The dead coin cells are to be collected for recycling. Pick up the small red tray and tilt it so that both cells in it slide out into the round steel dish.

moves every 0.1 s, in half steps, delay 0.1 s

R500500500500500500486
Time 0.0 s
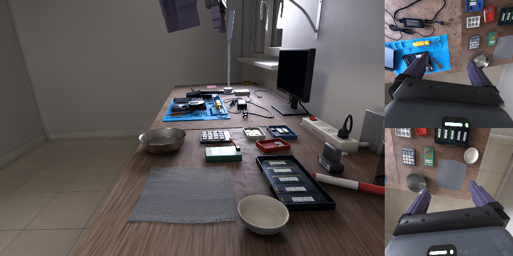C519 R496491354518598509529503405094e413403349 L528483490507599487470490405094e509378562

R508508507
R519518519501500498500
R526524525501502496500
R523526526499502496500
R523524526e542466492
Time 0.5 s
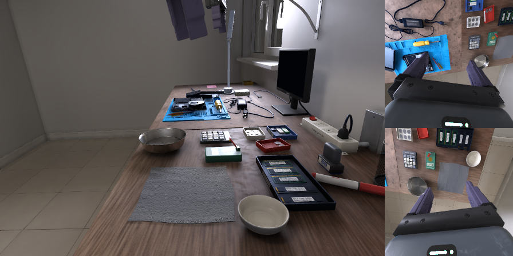C519 R501495359520598509529503404080e418401348 L528483490507599487470490405094e509378562

R524524524501500496500e542470494
R525524520501502496500e516518503
R532538533501504496500e503584518
R546552552500502494500e509616532
R559560565500502492500
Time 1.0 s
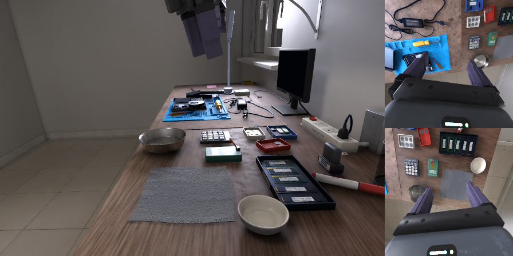C519 R509504367524597509527503404080e424405349 L528483490507599487470490405094e509378562

R566566569500502492500
R568570570500502492500
R570570570500504492500
R570570570501504490500
R568570570501504490500
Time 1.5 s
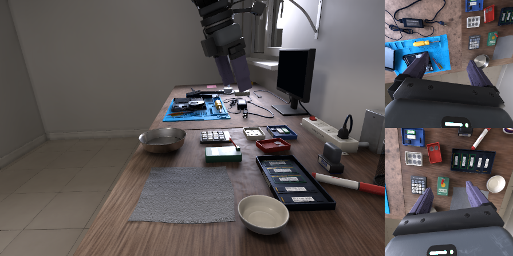C519 R528523386531595509525501403080e435433363 L528483490507599487470490405094e509378562

R563570566500504492500
R559564560500502492500
R549552551500502492500
R535538534500502494500
R521524519499502496500
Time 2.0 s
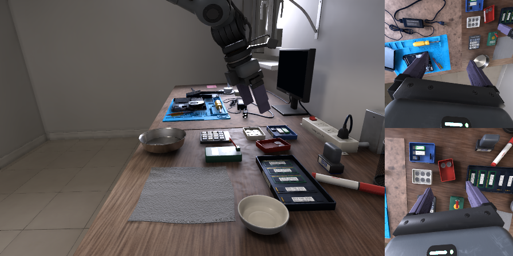C519 R544540404538592510523500403080e447447380 L528483490507599487470490405094e509378562

R508510507
hold
hold
hold
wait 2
R500508500e497512503 L500508500e500508500
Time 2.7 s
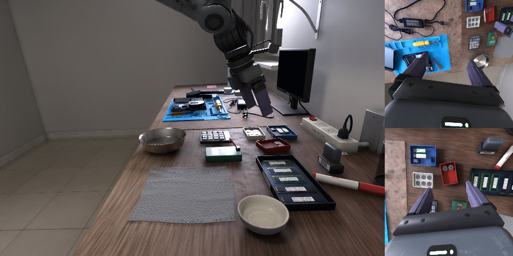C519 R546542405539591509523500403080e450449383 L528483490507599487470490405094e509378562

R500522500e497528503 L500522500e500524500
R497538501e497538501 L500538500e500538500
R498546499e499542502 L500546500e500544500
R500546500e501542503 L500546500e500544500
R500538500e500540500 L500538500e500538500
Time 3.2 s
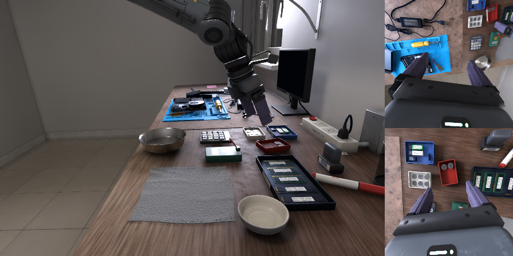C519 R546550405539591509522500403080e449456384 L528491490507599487470490405094e509385562

R500524500e497532495 L500524500e499526502
hold
hold
hold
hold
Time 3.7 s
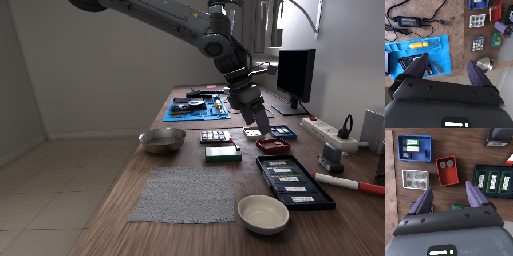C519 R546555405539591509522500403080e449463383 L528496490507599487470489405094e509391562

hold
R510520503
R517538505
R520546508
R520544504
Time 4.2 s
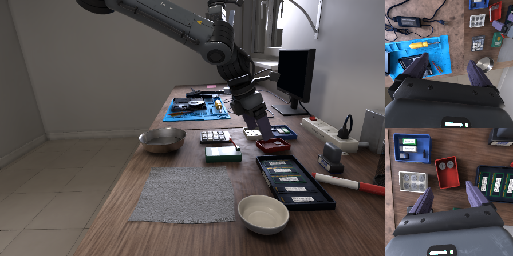C519 R548561406539591509523500403080e452464387 L528496490507599487470490405094e509391562

R516536503
R512526502
R508520502
R506516502
R504510501
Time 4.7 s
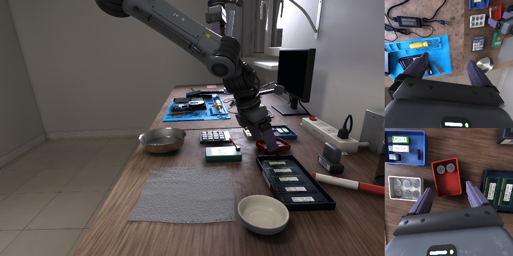C519 R552570407539591509523500403080e460465395 L528496490507599487470490405094e509391562

hold
hold
R498500499500500500472
hold
R500500500
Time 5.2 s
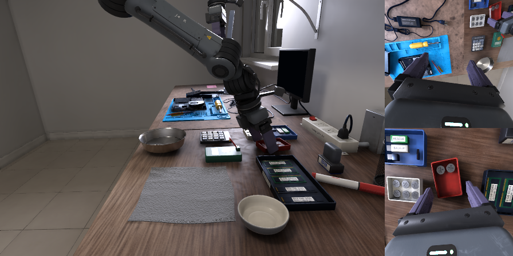C519 R552570407539591509523500403080e461465396 L528496490507599487470490405094e509391562

hold
hold
hold
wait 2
R499488502500500500504
R497472501
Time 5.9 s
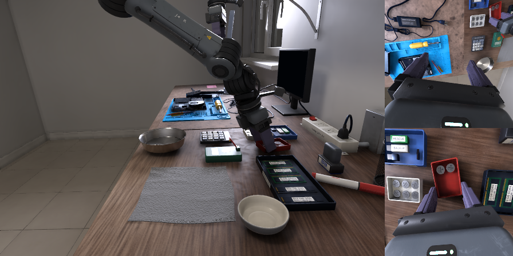C519 R552570407539591509522500403059e461465396 L528496490507599487470490405094e509391562

R485454502
R470440507
R447432517e428496448
R425432525502504501500e416494448
R409442530509514505500e414492454
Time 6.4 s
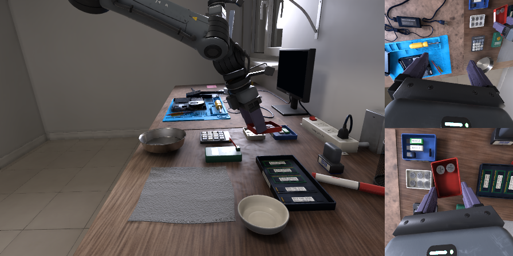C519 R543554410540591509522500402059e449464385 L528496490507599487470489405094e509391562

R399452533516524509500e417494465
R397462535519534512500e419496477
R397472535521540513500e424498489
R401480534522542515500
R409486530522542517500
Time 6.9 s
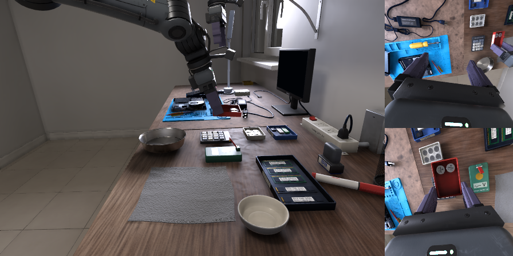C519 R515543419534593513492516402059e426462376 L528496490507599487470489405094e509391562

R420492527520544517500
R425494527519544519500
R430496524519542519500e452508519
R437498522517544518500
R443500520515544519500
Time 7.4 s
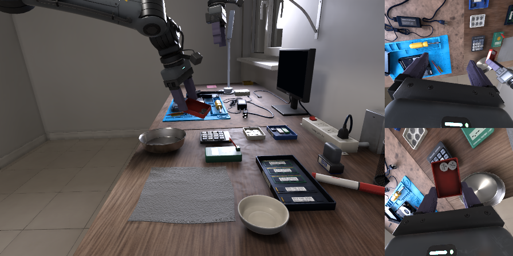C519 R493540426525595519450529419059e410462378 L528496490507599487470489405094e509391562

R448500517514542521500
R455502515514544521500
R458504514512544521500
R462504513512544523500
R469504511512544523500
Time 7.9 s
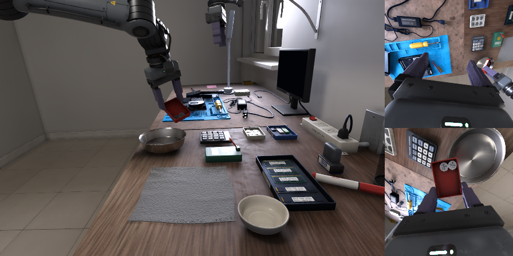C519 R480541431514596523416524451059e402464383 L528496490507599487470490405094e509391562

R477504507509542524500
R481506507507542523500e518502495
R487506507506540521500e527490473
R489504501504534520500e531486468
R494502500503526516500e526488477
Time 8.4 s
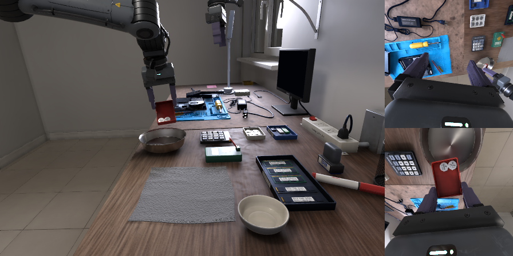C519 R474542433504596527401507490059e404465384 L528496490507599487470490405094e509391562

R500502500501516509500
R500502500501508504500e508498494
hold
hold
hold
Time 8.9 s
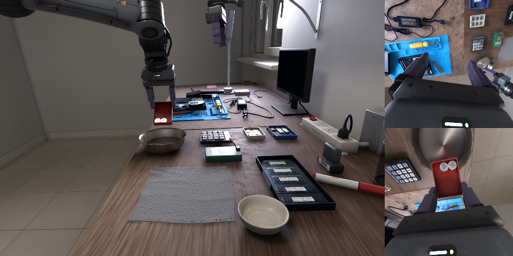C519 R474543432500596528400500501059e408464380 L528496490507599487470490405094e509391562

R499496497513500500500e500484479
R500492494525500500500e499470464
R500490485530500499500e494472471
R500490487534500500500
R499494489535500501500
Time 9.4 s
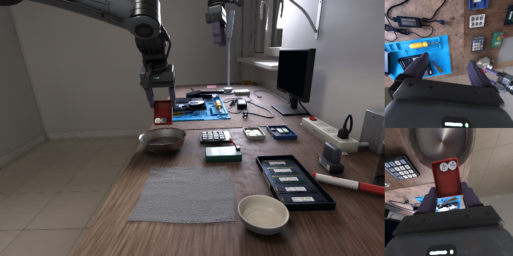C519 R474541431500589545400500501059e408459375 L528496490507599487470489405094e509391562

R502496488536500499500
R502498488536500499500
R500500487536500499500e518496491
R502500486534500498500e530492484
R501502484534500500500e541492483
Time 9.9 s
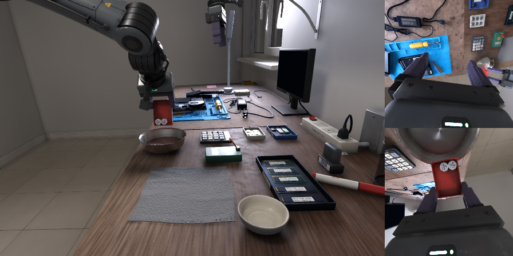C519 R474540427501568573400501501059e409457373 L528496490507599487470490405094e509391562

R501504484535500501500e550496488
R500504481535500501500e559500493
R500502481534500500500e568504498
R499500483532500499500e577504503
R500500485527500500500e582506511
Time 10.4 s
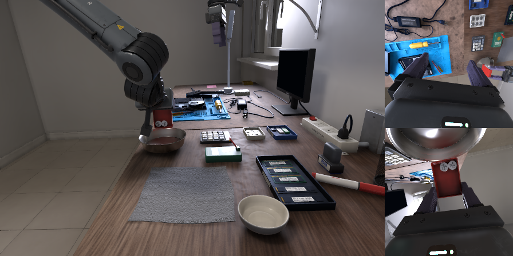C519 R474541422501541591400500501059e423457370 L528496490507599487470490405094e509391562

R502502488523500499500e590506520
R500502492519500500500e586504525
R500502492515500500500e576500526
R499502491513500500500
R499502489515500500500
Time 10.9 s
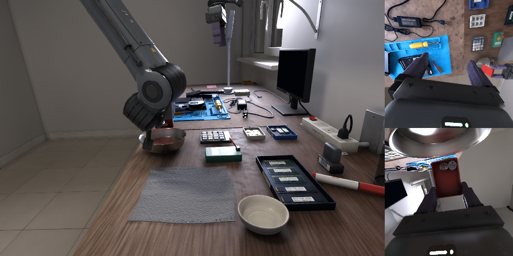C519 R474542419502522597400501502059e446457376 L528496490507599487470490405094e509391562

R497504489516500501500
R495504488516500501500
R494502492516500501500
R497500497510500501500
R498500499504500501500
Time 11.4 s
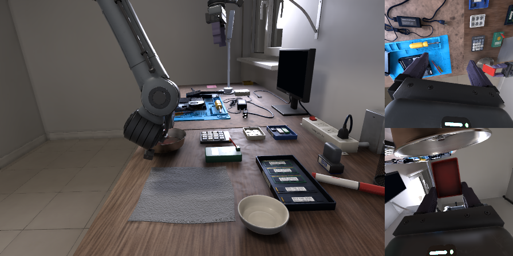C519 R474542416501507600400500501059e455458381 L528496490507599487470490405094e509391562

hold
hold
R499494502496496492500
R502488501488490486500
R505482497480484477500
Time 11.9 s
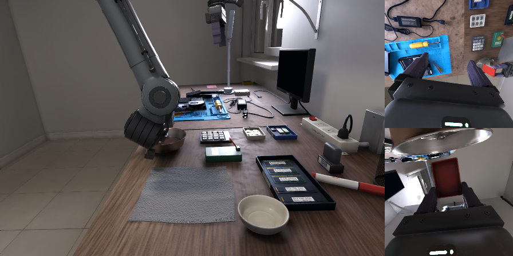C519 R474541417500509600400504499059e455458381 L528496490507599487470490405094e509391562

R507480498476476469500
R513480498473472464500e471448439
R525482495470472463500e462446440
R532486491468474463500e469452452
R538490493468474461500e479460466
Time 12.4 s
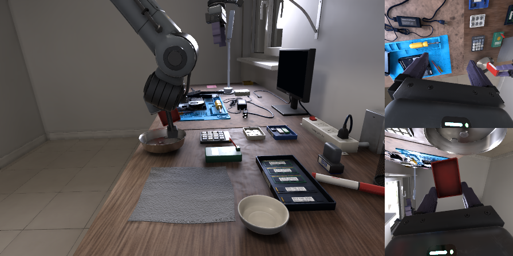C519 R478536416484537592409531472059e450445366 L528496490507599487470489405094e509391562

R540494494468474461500
R543498490468474463500
R549500490470472463500
R553502491470472461500
R555504492468474461500
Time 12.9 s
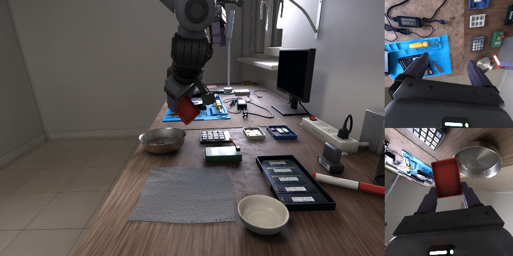C519 R491535413483568571436547439059e448436360 L528496490507599487470490405094e509391562

R557506491468474463500
R564510491470474463500
R568512492470474461500
R570512491470474461500
R573516489468474463500
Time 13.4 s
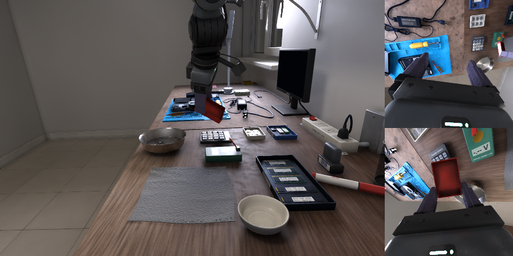C519 R508538411498590544473542413059e452433359 L528496490507599487470490405094e509391562

R578520491468474463500
R582524492470472461500
R589532490470472461500
R593542489470474461500
R595556492473478466500
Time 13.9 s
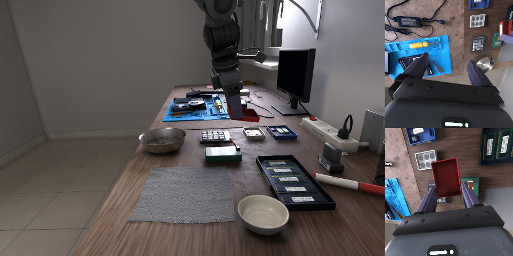C519 R532545408524595519509517402059e458437365 L528496490507599487470490405094e509391562

R590570493477482472500
R571574495485490481500
R547568498494496492500
R524554497
R511538499
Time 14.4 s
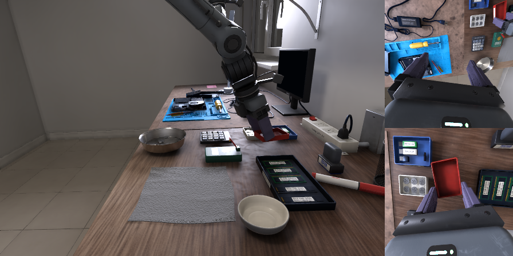C519 R551563407539592509523500403059e469449381 L528496490507599487470490405094e509391562

R504528499
R502524501
R500518500
R500510500
R500504500
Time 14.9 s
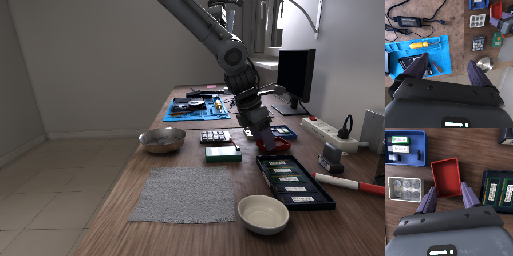C519 R552570407539592509522500403059e472453389 L528496490507599487470490405094e509391562

R500502500
hold
hold
R500500500500500500521
hold
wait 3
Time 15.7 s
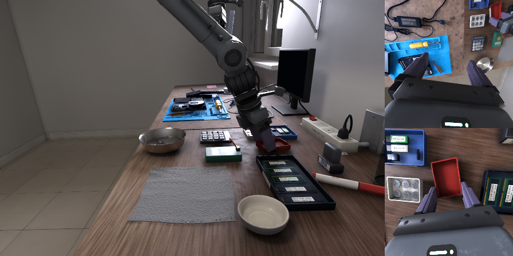C519 R552570407539592509522500403061e472453390 L528496490507599487470490405094e509391562

hold
R498496499
R492482498
R485462495
R473438492
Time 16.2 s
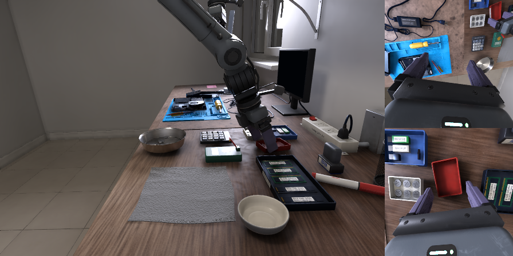C519 R551568407539592509523500403080e471452387 L528496490507599487470490405094e509391562

R465422491
R463416491
R464420493
R474436496
R482454497
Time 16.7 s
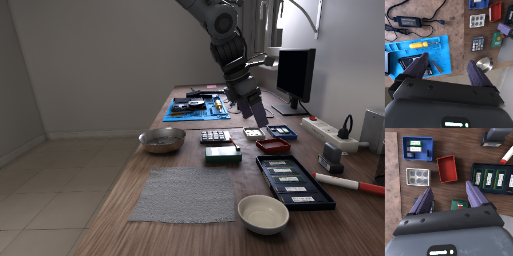C519 R542548404539592509522500403080e461440368 L528496490507599487470489405094e509391562

R490476499
hold
hold
hold
hold
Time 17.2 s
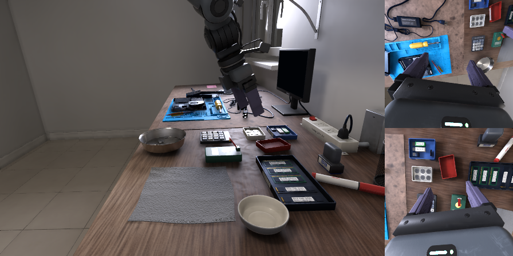C519 R540542404539592509522500403080e458436364 L528496490507599487470490405094e509391562

hold
hold
hold
hold
hold
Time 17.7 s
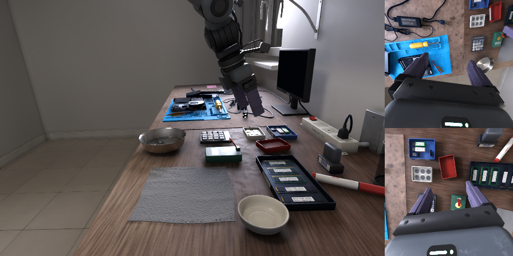C519 R540542404539592509522500403080e458436364 L528496490507599487470490405094e509391562

hold
hold
hold
hold
hold
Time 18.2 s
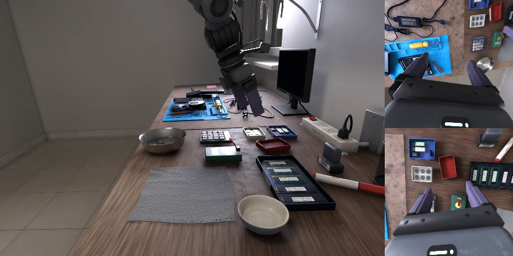C519 R540542404539592509522500403080e458436364 L528496490507599487470490405094e509391562

done
